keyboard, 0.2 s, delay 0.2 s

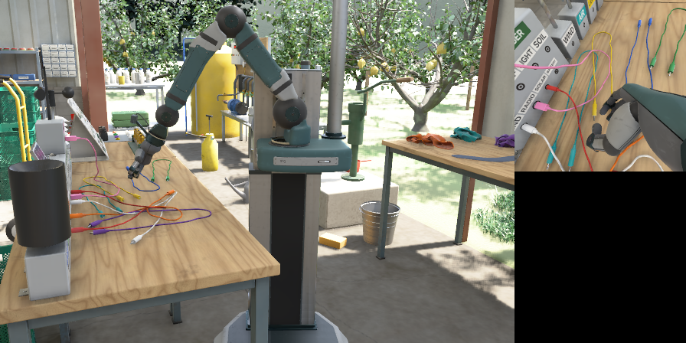R -412 399 1428, -37 67 -64, -29 57 77, 12, tips 18 28 106, 18 66 107, 7 44 74. Base. Camera 482, 0 25 97, 100 -1 0

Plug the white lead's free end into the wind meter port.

> d18 f4 s31 i1 q7 j3 x1
